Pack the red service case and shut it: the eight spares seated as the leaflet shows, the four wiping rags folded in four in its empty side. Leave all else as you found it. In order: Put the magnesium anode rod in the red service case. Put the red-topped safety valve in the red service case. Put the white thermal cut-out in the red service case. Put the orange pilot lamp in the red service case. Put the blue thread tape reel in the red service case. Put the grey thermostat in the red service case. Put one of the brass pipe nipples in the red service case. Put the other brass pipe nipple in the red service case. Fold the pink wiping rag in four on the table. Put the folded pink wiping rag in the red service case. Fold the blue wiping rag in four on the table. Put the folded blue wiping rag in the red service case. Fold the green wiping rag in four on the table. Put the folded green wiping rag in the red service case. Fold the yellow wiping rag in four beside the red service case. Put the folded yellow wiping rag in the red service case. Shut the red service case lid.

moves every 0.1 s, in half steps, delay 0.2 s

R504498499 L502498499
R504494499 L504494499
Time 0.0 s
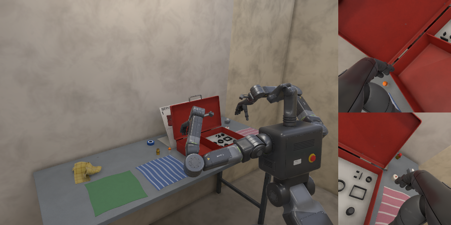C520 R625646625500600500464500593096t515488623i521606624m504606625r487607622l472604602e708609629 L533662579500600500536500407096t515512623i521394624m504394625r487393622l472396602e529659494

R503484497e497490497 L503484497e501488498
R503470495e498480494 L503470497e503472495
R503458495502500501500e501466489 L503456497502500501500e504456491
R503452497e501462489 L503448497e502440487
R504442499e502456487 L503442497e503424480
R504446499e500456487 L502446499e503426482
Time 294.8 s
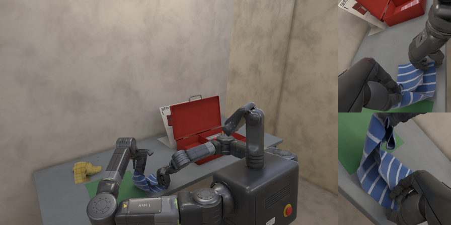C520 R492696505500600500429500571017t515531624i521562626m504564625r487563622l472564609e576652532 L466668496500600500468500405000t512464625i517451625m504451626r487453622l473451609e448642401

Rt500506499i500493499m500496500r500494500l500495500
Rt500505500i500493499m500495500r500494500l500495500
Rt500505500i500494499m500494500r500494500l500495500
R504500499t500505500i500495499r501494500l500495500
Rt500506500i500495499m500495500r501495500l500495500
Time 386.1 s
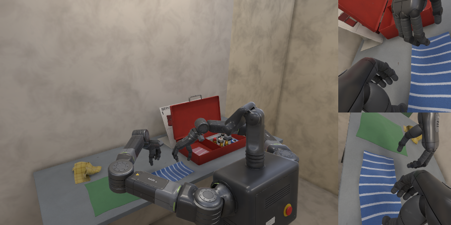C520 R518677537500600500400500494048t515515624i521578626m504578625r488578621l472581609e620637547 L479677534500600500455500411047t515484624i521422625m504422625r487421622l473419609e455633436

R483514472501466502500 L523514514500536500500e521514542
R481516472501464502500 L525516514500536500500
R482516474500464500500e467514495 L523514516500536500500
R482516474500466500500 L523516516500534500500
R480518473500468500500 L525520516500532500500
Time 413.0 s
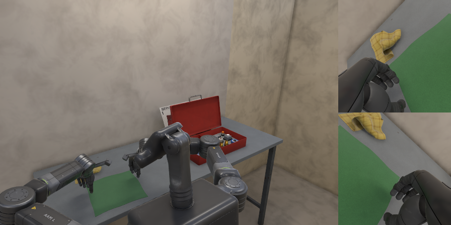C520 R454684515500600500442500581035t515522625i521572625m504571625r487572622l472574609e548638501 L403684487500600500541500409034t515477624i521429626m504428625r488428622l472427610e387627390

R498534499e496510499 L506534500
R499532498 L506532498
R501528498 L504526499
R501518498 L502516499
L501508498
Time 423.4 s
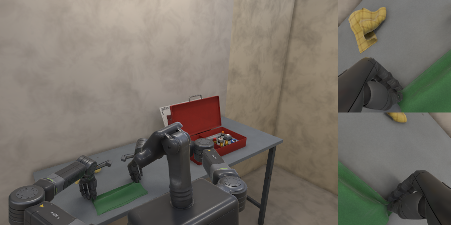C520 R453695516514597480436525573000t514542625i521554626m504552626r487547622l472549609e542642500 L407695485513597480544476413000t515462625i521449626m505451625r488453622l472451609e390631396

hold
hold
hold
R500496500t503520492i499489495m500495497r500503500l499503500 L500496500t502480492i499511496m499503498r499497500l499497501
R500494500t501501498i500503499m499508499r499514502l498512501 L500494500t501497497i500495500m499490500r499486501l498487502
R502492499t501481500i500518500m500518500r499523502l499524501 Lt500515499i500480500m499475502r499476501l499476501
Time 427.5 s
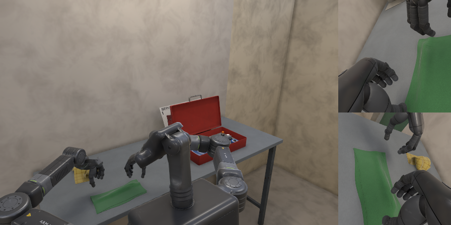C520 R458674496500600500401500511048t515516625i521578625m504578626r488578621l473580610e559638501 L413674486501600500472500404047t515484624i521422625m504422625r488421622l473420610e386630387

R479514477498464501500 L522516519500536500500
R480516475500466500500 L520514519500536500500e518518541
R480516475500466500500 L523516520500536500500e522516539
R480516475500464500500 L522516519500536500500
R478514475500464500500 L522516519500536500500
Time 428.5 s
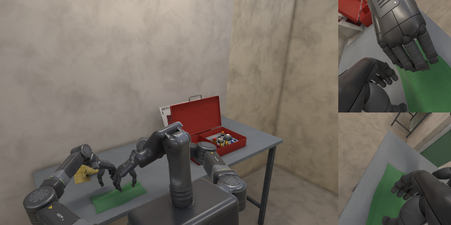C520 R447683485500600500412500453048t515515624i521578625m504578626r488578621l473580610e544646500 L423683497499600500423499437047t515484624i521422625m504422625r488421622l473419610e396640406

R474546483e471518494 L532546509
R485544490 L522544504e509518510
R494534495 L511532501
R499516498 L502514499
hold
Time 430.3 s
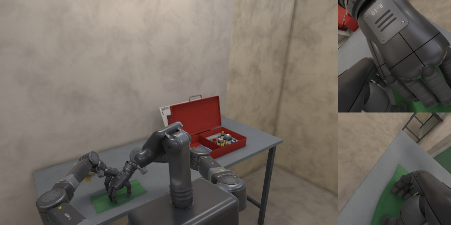C520 R441696481500600500417500444048t515515624i521578625m504578625r488578621l473580610e536652498 L429696500499600500417499444047t515484624i521422625m504422625r488421622l473419610e401647412

Rm501501500 L499506498i500499501
hold
Rt500501500 Lm500499501
hold
Li500498500
hold
Li500497500
R502504499t500501501
hold
Rm500501501 L499504498500500500500
Rt500501500
hold
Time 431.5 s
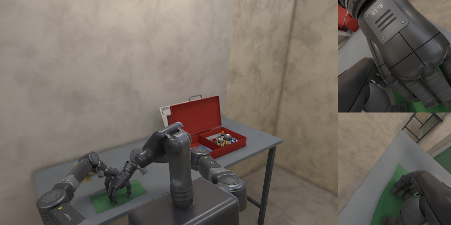C520 R441696481500600500417500444048t515515625i521578625m504578625r488578621l473580610e536653498 L429696500500600500417500444048t515485624i521422625m504422625r488421622l473419610e401647412

Rm499501500 L501504498i499498500
hold
Lm501500499
Rt500502499m500500501l500502500 Lm501501499r500501500l500499500
Rt500506500i500495500m500495500r500495500l500497500 Lt500495500i501504500m500505500r500506500l500503500
Rl500497500 Li501505500
Ri500495500m500495500r500495500 Lr500506499
Rt500505500i500495500m500495500r500495500l500497500 L501506498t500496500i500505500m500505500r500506499l500503500
Rt500505500i500495500m500495500r500495500 Lt500496500i500505500m500505500r500506500
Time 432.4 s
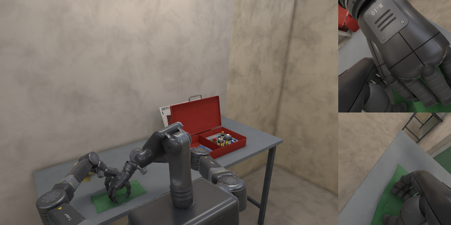C520 R441696481500600500417500444042t515519625i521575625m504575625r488575622l473578610e536653498 L429696500500600500417500444043t515482624i521423625m504425625r488426622l473422610e401647412

Rt500505500i500495500m500495500r500495500l500497500 Lt500496500i500505500m500505500l500503500
Rt500505500i500495500m500495500r500495500l500497500 L499504498t500496500i500505500m500505500r500505500l500503500
Rt500506500i500495500m500495500r500495500 Lt500496500i500505500m500505500r500505500l500503500
Rt500506500i500495500m500495500r500495500l500497500 Lt500496500i500505500m500505500r500505500l500503500
R501504498t500506499i500495500m500495500r500495500l500497500 L501506498t500495500i500505500m500505500r500505500l500504500
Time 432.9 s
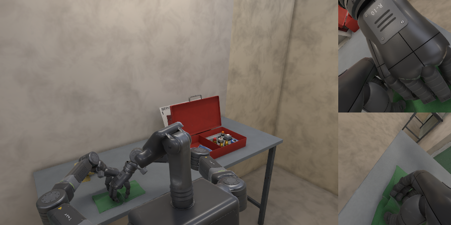C520 R441696481500600500417500444030t515524625i521568625m504568625r488567622l473574610e536653498 L429696500500600500417500444032t515478624i521429625m504432625r488433622l473426610e401647412

Rt500506499i500495500m500495500r500495500l500496500 Lt500495500i500505500m500505500r500505500l500504500
Rt501505500i500495500m500495500r500495500l500495500 Lt500495500i500505500m500505500r500505500l500505500
Ri500495500m500495500r500495500l500495499 Lt500495500i500506500m500505500r500505500l500505500
R502504499t500504500i500495500m500495500r500495500l500494499 L499504498t500495500i500506500m500505500r500505500l500506500
Rt500506500i500495500m500494500r500495500l500494500 Lt500494500i500507500m500505500r500505500l500506500
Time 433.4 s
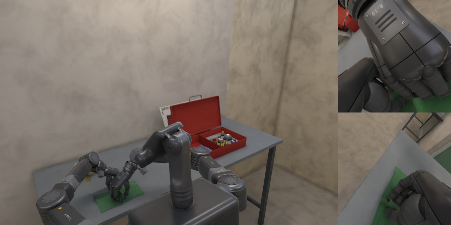C520 R441696481500600500417500444014t515532624i521560625m504561625r488560622l472569610e536653498 L430696500500600500417500444020t515473625i521436626m504440625r488441622l473432610e401647412

Rt500506500i500494500m500494500r500495500 L499506498t500494500i500507500m500506500r500505500l500506500
Rt500503499i500493499m500494499r500495500l500495500 Lt499493499i500508499m500506499r500506500l500506500
Ri500492499m500493499r500495500l500494500 Lt499493499i500508499m500506499r500506500l500506499
R502504499i500492499m501492499r500495500 Lt499493500i500508499m500506500l500506499
R502504499t501505499m501498499l500494500 Lt499497499i499503499m500503499l500506500
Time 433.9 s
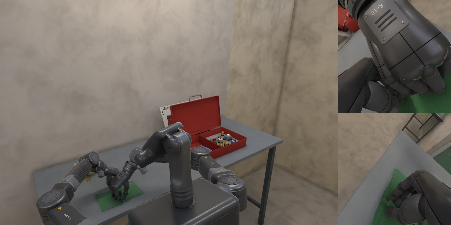C520 R441695481500600500417500444007t515533626i521555626m503555626r488552622l472561609e536652498 L430696500500600501417500444006t516467625i521444626m504447626r487449622l472441610e401647412

Rt502515497i499494498m501497498l500492500 L499506496t500488496i499508497m500504498l500506500
Rt503523493i499491496m500495496 Lt501479492i498513495m501507496
Rt503528490i499488495m500493496 L499504496t502473490i498516494m501509496
Ri499487494
R501504498 Li500515494
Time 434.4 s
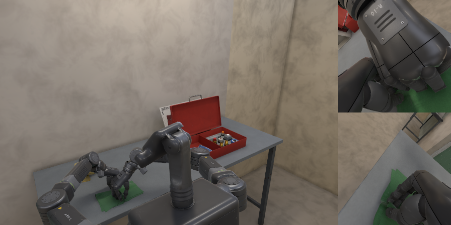C520 R441696481500600500417500444004t514533625i521551626m504552626r488547622l472550610e536652498 L430696500500600500417500444001t516465625i521447626m504450626r487454622l472450609e401647412

Ri498488495
hold
Rm501493497
hold
hold
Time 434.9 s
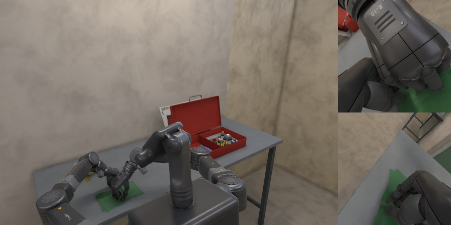C520 R441696481500600500417500444001t515535625i521550625m504552626r488547622l472549609e536653498 L430696500500600500417500444000t518463625i522447626m504450626r487454622l472451609e401647412

R501502498 L499502498
R501496498 L499498498
R501488498 L499490498
R501480498 L501480498
R503470497m501492496 L501468498
R503460497 L501458498
R501452498 L502452499
R499448498 L502450499
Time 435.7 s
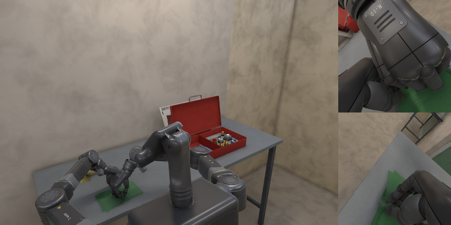C520 R441692481500600500417500444001t515535625i521550625m504552626r488547622l472549609e536651498 L429693500500600500417500444000t518463625i522447626m504450626r487454622l472451609e400646412

R501460498 L502462499
R501480498 L499478498
hold
hold
hold
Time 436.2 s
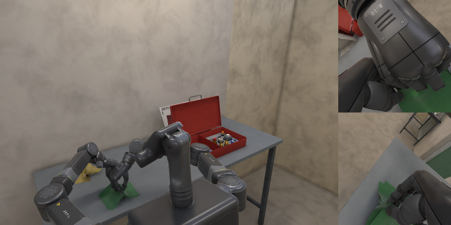C520 R441683481500600500417500444001t515535625i521550625m504552626r488547622l472549609e536647498 L429684500500600500417500444000t518463625i522447626m504450626r487454622l472451609e401641412

R501482498 L501482498
R501464498 L501466498
R501444496 L501446498
R502438493e494466502 L502440493e502466501
R502438485e496464499 L501438483
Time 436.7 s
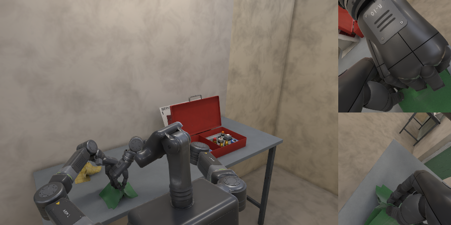C520 R441679481500600500417500444001t515535625i521550625m504552626r488547622l472549609e535645498 L429679500500600500417500444000t518463625i522447626m504450626r487454622l472451609e401640412

R503444474e496470499 L500444473
R502452458e495476497 L502452458
R504462449e493480498 L502464449
R503470453e495484497 L501472454
R502482464e498492499 L502482464
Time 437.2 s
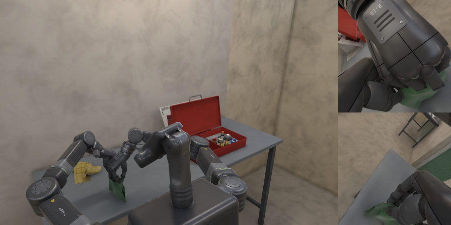C520 R441666475500600500417500444001t515535625i521550625m504552626r488547622l472549609e534638498 L430666494500600500417500444000t518463625i522447626m504450626r487454622l472451609e398633409

R503490480499500502500e496496499 L503490480
R502496491 L502496493
hold
hold
hold
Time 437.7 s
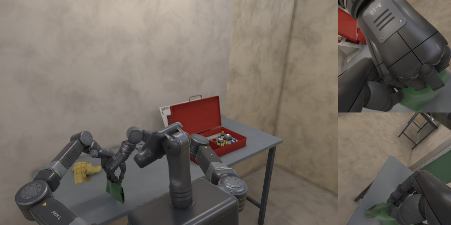C520 R441663469499600500417499444001t515535625i521550625m504552626r488547622l472549609e533635498 L430663488500600500417500444000t518463625i522447626m504450626r487454622l472451609e394631403

L501498498
hold
hold
hold
hold
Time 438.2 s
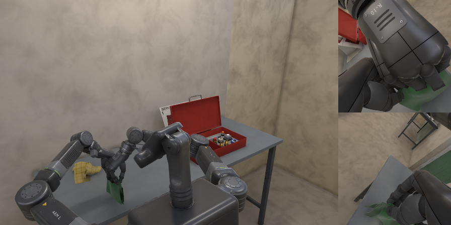C520 R441663469499600499417499444001t515535625i521550625m504552626r488547622l472549609e533635498 L430663488500600500417500444000t518463625i522447626m504450626r487454622l472451609e394631403

hold
hold
hold
hold
hold
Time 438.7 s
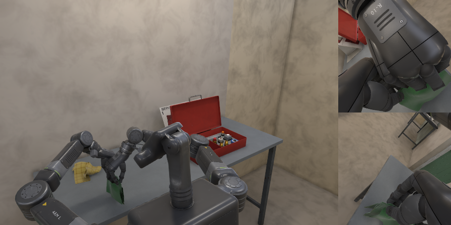C520 R441663469499600499417499444001t515535625i521550625m504552626r488547622l472549609e533635498 L430663488500600500417500444000t518463625i522447626m504450626r487454622l472451609e394631403

hold
hold
hold
hold
hold
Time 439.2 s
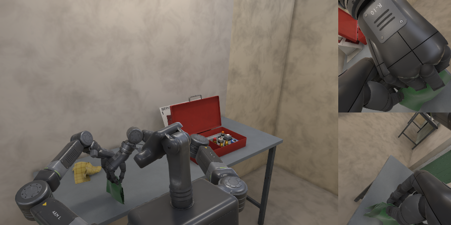C520 R441663469499600499417499444001t515535625i521550625m504552626r488547622l472549609e533635498 L430663488500600500417500444000t518463625i522447626m504450626r487454622l472451609e394631403

hold
hold
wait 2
B501496500
B503489500
B505481500
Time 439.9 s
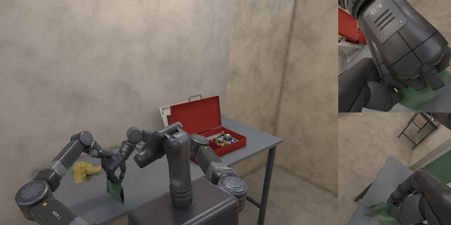C520 R441663469499600499417499444001t515535625i521550625m504552626r488547622l472549609e533635498 L430663488500600500417500444000t518463625i522447626m504450626r487454622l472451609e394631403

R507498504500500500500 B507472500
B509464500
B511457501
B513450501
B515445501
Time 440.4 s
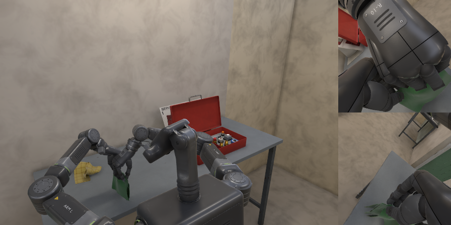C520 R449663478500600500417500444001t515535625i521550625m504552626r488547622l472549609e541635506 L437663496500600500417500444000t518463625i522447626m504450626r487454622l472451609e402631411

B516440500
B517435500
B517433501
B518429501
B518429501
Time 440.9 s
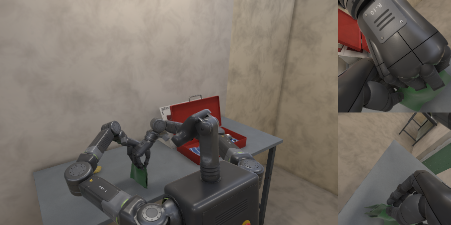C520 R466663498500600500417500444001t515535625i521550625m504552626r488547622l472549609e561635529 L455663516500600500417500444000t518463625i522447626m504450626r487454622l472451609e421631434

B519428500
B519430501
B518432501
B517435501
B516439500
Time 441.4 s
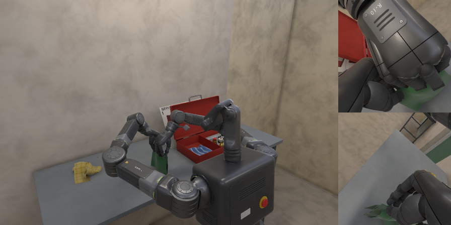C520 R494663529500600500417500444001t515535625i521550625m504552626r488547622l472549609e586635557 L482663547500600500417500444000t518463625i522447626m504450626r487454622l472451609e447631462

B515443500
B513450500
B511456501
B509464501
B507471501
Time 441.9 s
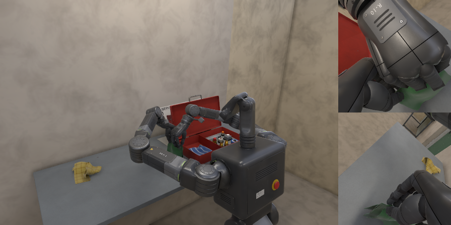C520 R516663553500600499417499443001t515535625i521550625m504552626r488547622l472549609e607635581 L504663571500600500417500444000t518463625i522447626m504450626r487454622l472451609e468631485

B506479500
B504487500
hold
hold
hold
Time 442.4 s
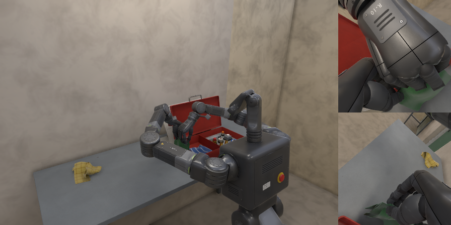C520 R525663563499600500418499443001t515535625i521550625m504552626r488547622l472549609e616635592 L513663582500600500417500443000t518463625i522447626m504450626r487454622l472451609e478631496

hold
hold
hold
hold
hold
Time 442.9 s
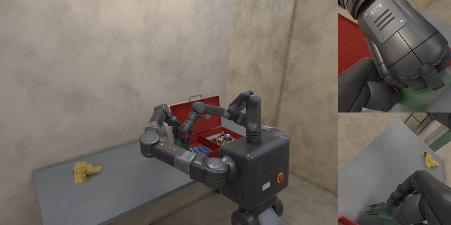C520 R525663563500600500418500443001t515535625i521550625m504552626r488547622l472549609e616635592 L513663581500600500418500443000t518463625i522447626m504450626r487454622l472451609e478631496

hold
hold
hold
hold
hold
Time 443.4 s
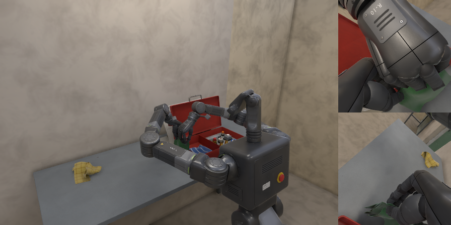C520 R525663563500600500418500443001t515535625i521550625m504552626r488547622l472549609e616635592 L513663581500600500417500443000t518463625i522447626m504450626r487454622l472451609e478631496

hold
hold
hold
hold
hold
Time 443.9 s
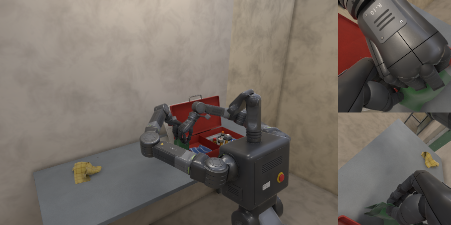C520 R525663563500600500418500443001t515535625i521550625m504552626r488547622l472549609e616635592 L513663581500600500418500443000t518463625i522447626m504450626r487454622l472451609e478631496

hold
hold
hold
hold
hold
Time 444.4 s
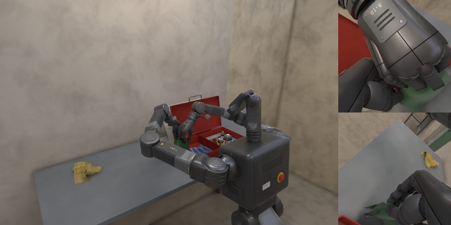C520 R525663563500600500418500443001t515535625i521550625m504552626r488547622l472549609e616635592 L513663581500600500418500443000t518463625i522447626m504450626r487454622l472451609e478631496

hold
hold
hold
hold
hold
